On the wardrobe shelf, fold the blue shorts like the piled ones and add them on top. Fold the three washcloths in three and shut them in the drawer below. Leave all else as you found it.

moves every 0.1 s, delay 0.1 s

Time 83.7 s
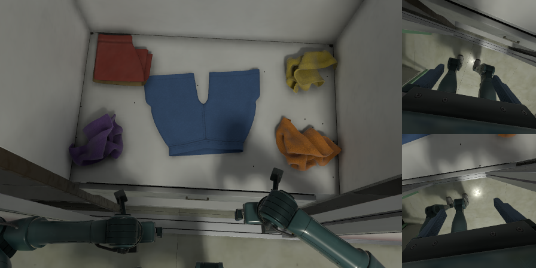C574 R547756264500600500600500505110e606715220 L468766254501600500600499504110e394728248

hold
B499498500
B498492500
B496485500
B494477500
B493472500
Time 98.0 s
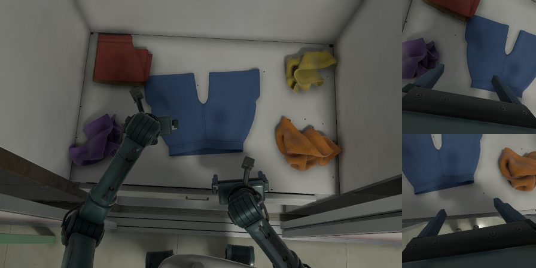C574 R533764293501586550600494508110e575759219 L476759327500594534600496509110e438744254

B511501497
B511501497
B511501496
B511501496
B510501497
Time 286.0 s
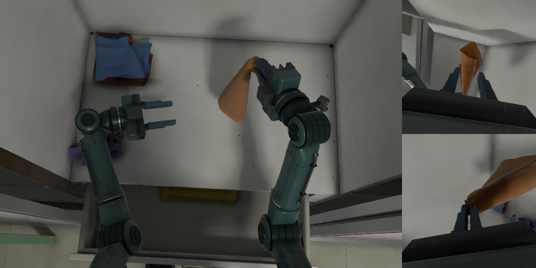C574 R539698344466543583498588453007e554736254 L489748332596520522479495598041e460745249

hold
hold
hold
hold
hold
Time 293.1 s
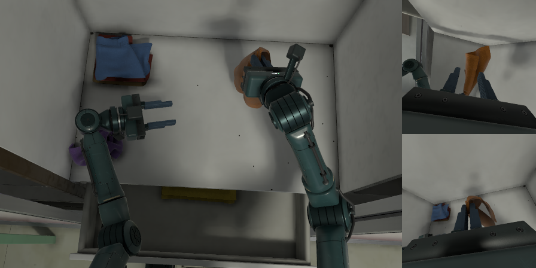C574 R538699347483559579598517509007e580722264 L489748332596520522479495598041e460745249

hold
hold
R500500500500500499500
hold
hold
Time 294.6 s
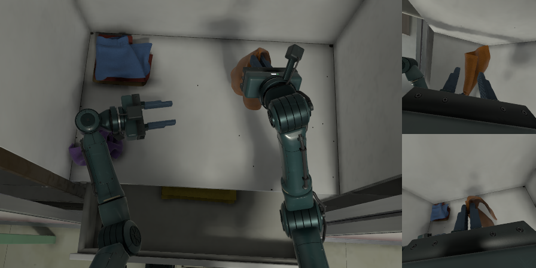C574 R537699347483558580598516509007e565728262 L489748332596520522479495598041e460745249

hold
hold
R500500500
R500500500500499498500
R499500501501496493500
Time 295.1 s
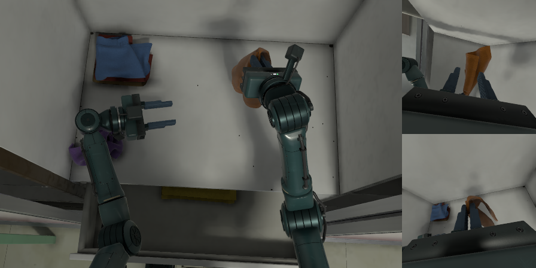C574 R537699347483558580598516509007e565728262 L489748332596520522479495598041e460745249

R499500502503493487500
R499500502503492485500
R499500502503492484500
R499500502503492484500
R499500501503491484500
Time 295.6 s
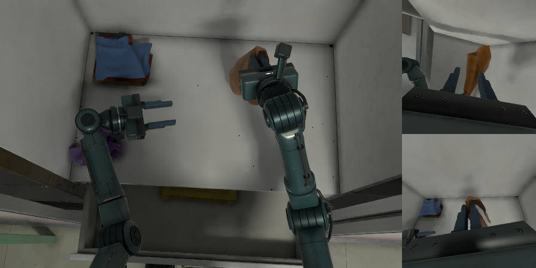C574 R537699348487558580598495519007e569726263 L489748332596520522479495598041e460745249

R500500501503491485500
R500500501503492485500
R499501502503492484500
R499501501503492484500
R500501501503492484500
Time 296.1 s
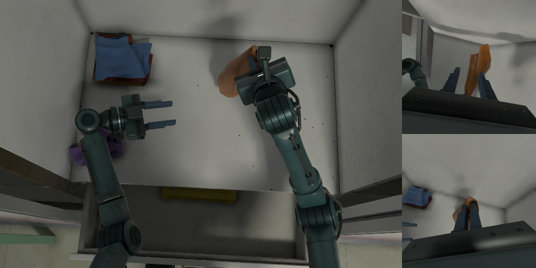C574 R536699349492556582589467532007e574724264 L489748332596520522479495598041e460745249

R500500501503492485500
R500501501503492485500
R500502500503492486500
R500504500502495491500
R500506500
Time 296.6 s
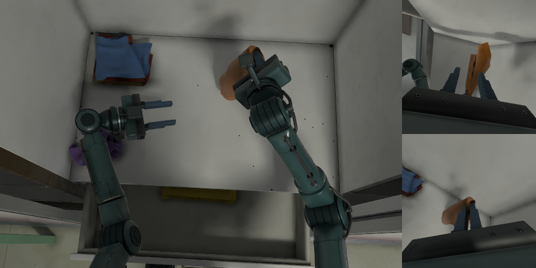C574 R536700349496553584571442540007e579722264 L489748332596520522479495598041e460745249

R499509500
R500512499
R500514499
R500514500
R500508500
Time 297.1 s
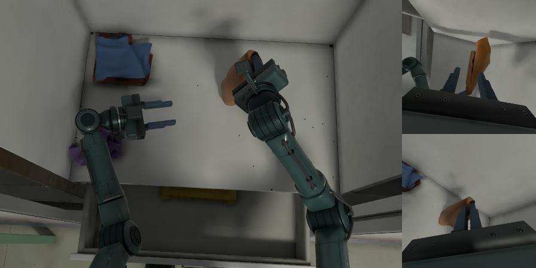C574 R536706349496553585569440541007e580725262 L489748332596520522479495598041e460745249

hold
R500500500
hold
hold
hold
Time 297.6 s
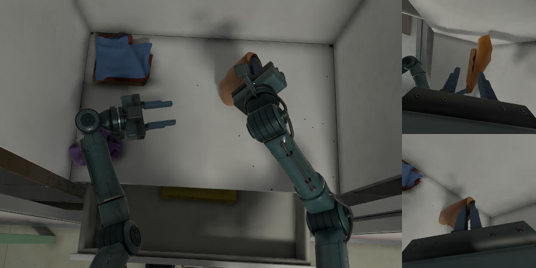C574 R536708349496553585569440541007e581726261 L489748332596520522479495598041e460745249

hold
hold
Le488503497
Le477506494
Le472506493
Le472505494
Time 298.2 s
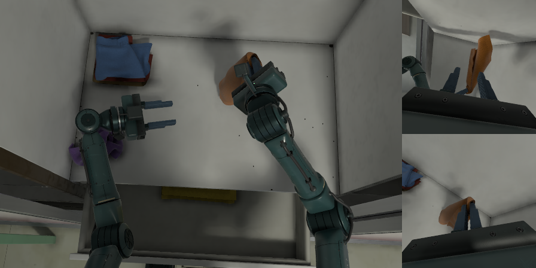C574 R536708349496553585569440541007e581726261 L489747332596520521479495598041e456746248

L500501500e471503495
Le471501496
R500497498 L502501499e476500496
R500492493 L509501498500499497500e489502494
R500487490 L516500497501498496500
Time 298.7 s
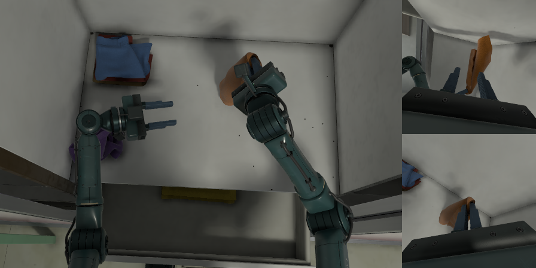C574 R536707348496553585569440541007e581726261 L490748332596519521479495598041e441747245

R500485488 L518500497501498495500
R500485488 L518499497500499495500
R499485488 L518500497500499495500
R499486489 L518499497501499496500
R499486489 L518499497501499496500
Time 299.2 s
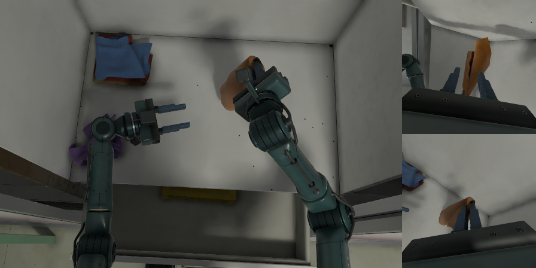C574 R536699342496553585569440541007e581724262 L499748330596511524476497597041e445750242

R499486489 L518500497500498496500
R499485489 L518500496500498495500
R500487490 L518500496500499495500
L517500497500499495500
L518500497500499496500
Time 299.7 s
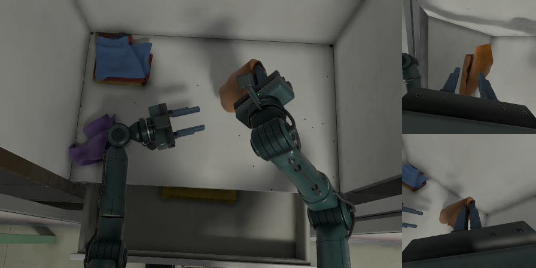C574 R536693336496553585569440541007e580722264 L509747329596503527473498596041e452752239

L518500497501498496500
L518499497501498496500
L517500497500499495500
L514500498500499496500
L507500499
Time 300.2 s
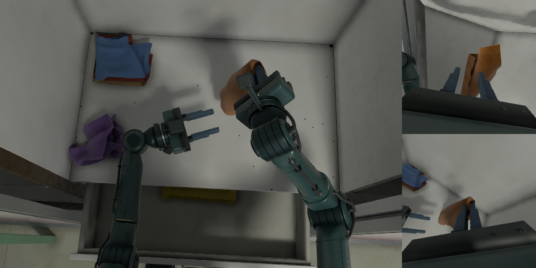C574 R536693336496553585569440541007e580721264 L518748327596495529471500596041e459752236

hold
L500500500
hold
hold
hold
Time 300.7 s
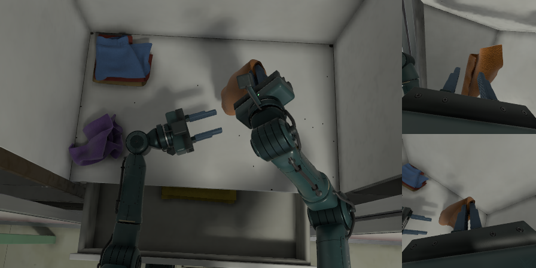C574 R536693336496553585569440541007e580721264 L519748327595494530470500595041e460753235

hold
hold
hold
hold
hold
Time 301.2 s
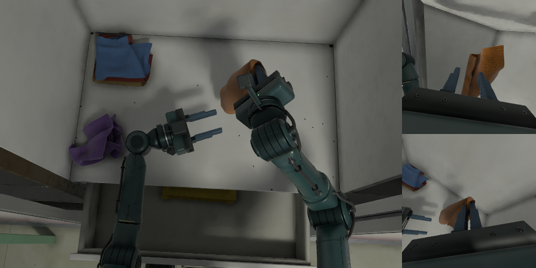C574 R536693336496553585569440541007e580721264 L519748327595494530470500595041e460753235

hold
hold
hold
hold
hold
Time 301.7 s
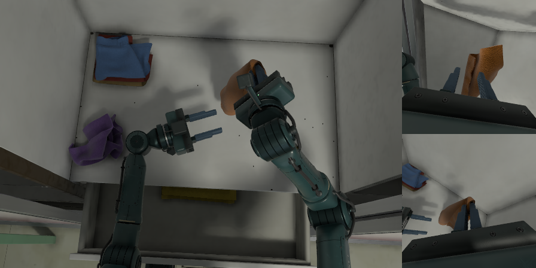C574 R536693336496553585569440541007e580721264 L519748327595494530470500595041e460753235

hold
hold
hold
hold
hold
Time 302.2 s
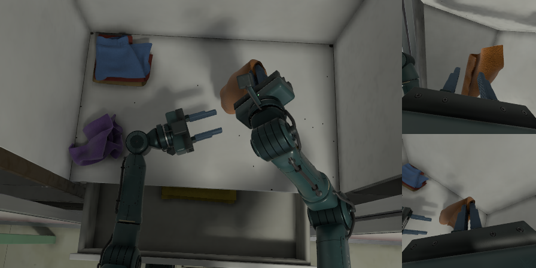C574 R536693336496553585569440541007e580721264 L519748327595494530470500595041e460753235

hold
hold
hold
hold
hold
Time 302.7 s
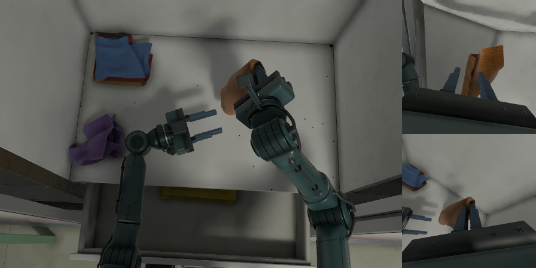C574 R536693336496553585569440541007e580721264 L519748327595494530470500595041e460753235

hold
hold
hold
hold
L505500499
L511500499
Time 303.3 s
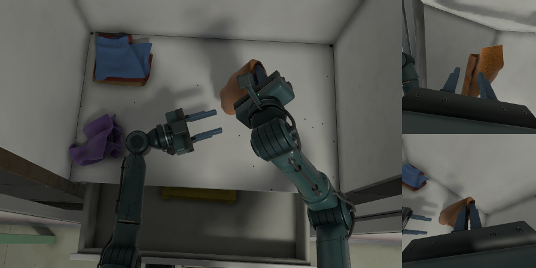C574 R536693336496553585569440541007e580721264 L519748327595494530470500595041e460753235

L514500499
L513500499
L512500499
L512501499e501499501
L513501500e499499502
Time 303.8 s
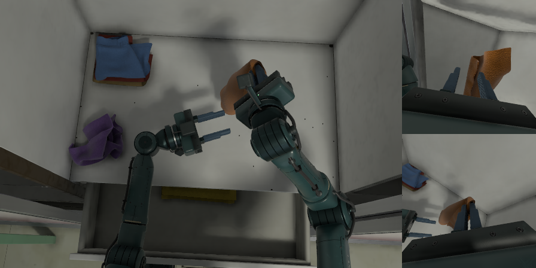C574 R536693336496553585569440541007e580721264 L525748326595494530470500595041e464752235

L513501501e499498504
L513501502
L513501504
L511500505
L508500505
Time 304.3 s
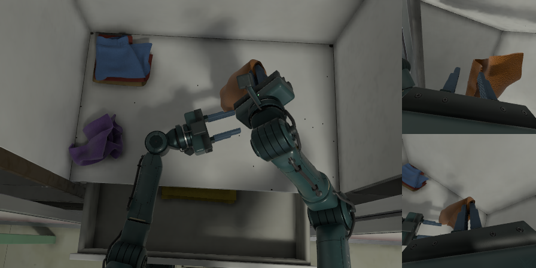C574 R536693336496553585569440541007e580721264 L532748327595494530470500596041e465751237

L504500505
L501500506
L499500507
L499500508
L499500508
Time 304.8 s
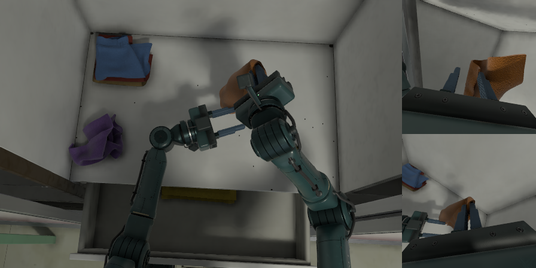C574 R536693336496553585569440541007e580721264 L534748330595494530470500596041e466749241

L499499509
L499500509
L498500509
L499500506
hold
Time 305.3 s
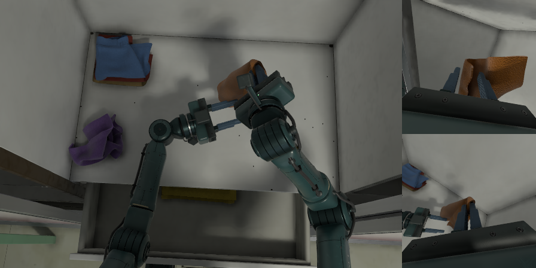C574 R536693336496553585569440541007e580721264 L534748335595494530470500596041e466746245

L500500500
hold
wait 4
L505500501500500500497
L510500502500500500495
L512500502
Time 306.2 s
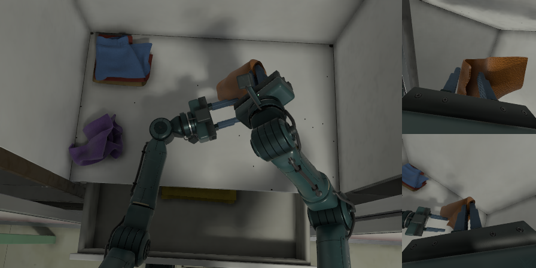C574 R536693336496553585569440541007e580721264 L535748336595494530470500595036e466745246

L512500502
L512499502
L511499502
L507500501
L503500501501500500497
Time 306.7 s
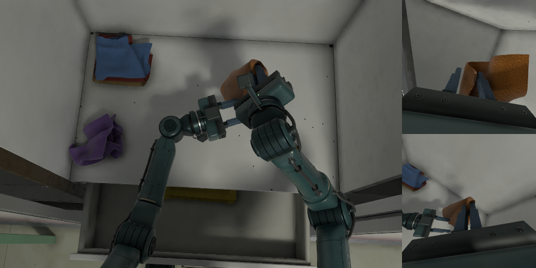C574 R536693336496553585569440541007e580721264 L541748337595494530470501596036e470743248

hold
L499500500500500500467
hold
hold
hold
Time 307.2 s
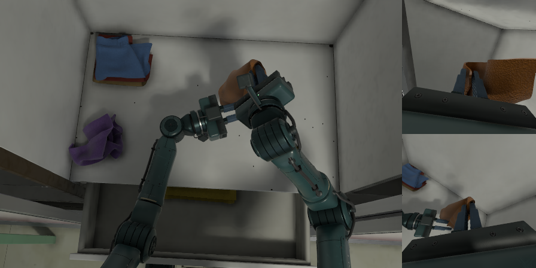C574 R536693336496553585569440541007e580721264 L541748337595494530470500596011e470743248

hold
hold
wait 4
L500500501
hold
hold
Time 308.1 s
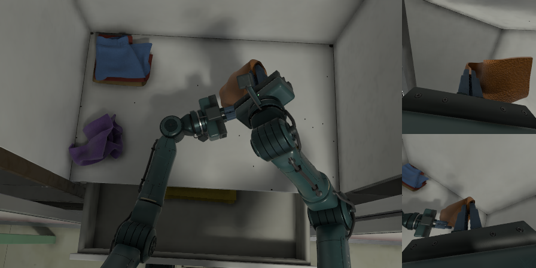C574 R536693336496553585569440541007e580721264 L541748337595494530470500596003e470743248

L500499500
hold
hold
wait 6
R500501500498503506500 L494500500501499503500
R500503501497506512500 L488500501502499506500
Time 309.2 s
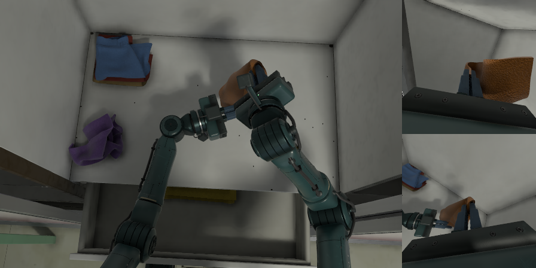C574 R536693336496553585569440541007e580721264 L541748337595494530470500596003e470742249

R499504501496508515500 L484499501503499507500
R500504502496508516500 L484499502503498506500
R500504502496508516500 L485498502503498506500
R501504502496508516500 L485498502503498507500
R500504502495508516500 L485497502502499507500
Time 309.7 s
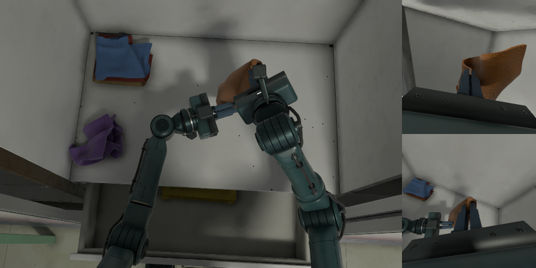C574 R536694337492557582586463534007e575724264 L534747338595503532468492594003e465745247

R500504503495508516500 L484498503502499507500
R500505503496508516500 L485497503503498507500
R501505502496508516500 L484497503503498507500
R500505502496508516500 L484496503503498506500
R500505503496508515500 L484496504503499506500
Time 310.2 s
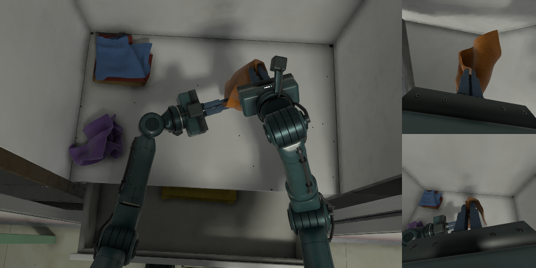C574 R536697339485561578597493524007e569727262 L526746339592514536467484593003e458746246

R500505503496508516500 L485496504503499507500
R501506503496508516500 L484495504503498507500
R500506503496508515500 L483495503503497509500
R501506504496508515500 L483495504504497510500
R501506504496508515500 L482494505505498511500
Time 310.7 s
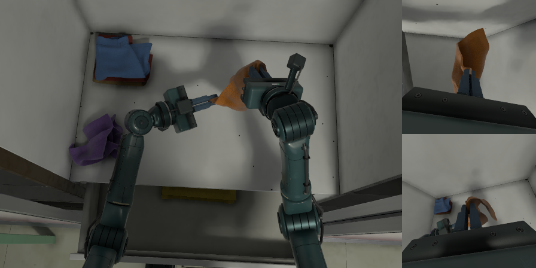C574 R536699340479562576597522509007e563729261 L517743341589524540466475591003e452746247

R501507504496508515500 L482493506505498511500
R501507505496508515500 L481491506504497511500
R501507505496507515500 L481490507504497511500
R501507505496507515500 L481491507504497511500
R501508505496508515500 L482490507505498511500
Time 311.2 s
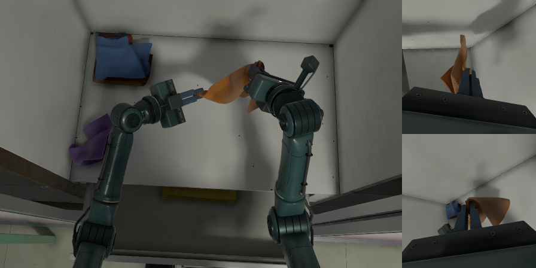C574 R537703343472561574587548494006e558731259 L507739344580538546468462587003e445744250

R501508505496508515500 L483490506505498511500
R501507505496508515500 L484490506504497511500
R501507504496508515500e497503497 L486490506504497511500
R502507504495507515500e503504498 L488490506505497511500
R502507504493504515500e503500501 L489491505505498511500
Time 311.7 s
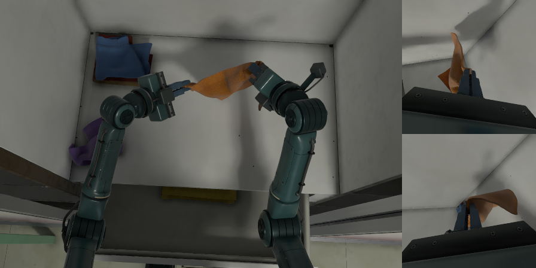C574 R538707346465558574569569479006e554733256 L499734347569549553473449582003e440741254

R501506504492501515500 L491491505504498510500
R500506504492499515500 L491491505503498509500
R500507504491498515500e505495505 L491491505504498509500
R501507504491498515500e511496505 L491491505504498509500
R502506504491499515500e509496505 L492491504504497510500
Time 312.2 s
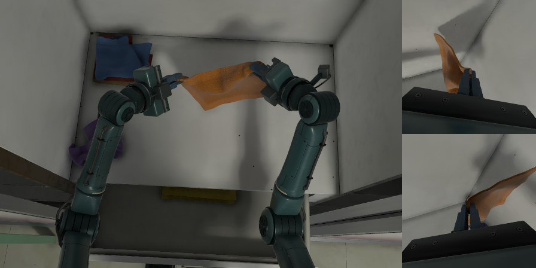C574 R538710348450557566548581466006e555732258 L494729350557556560480439577003e437737257

R501506503491499515500 L492491504504497510500
R500507503490499514500 L492491504504498509500e494491507
R500507503491499514500 L492491504503498509500
R500507503491499515500 L493491504504498510500
R500507503491499515500 L495491504504498510500
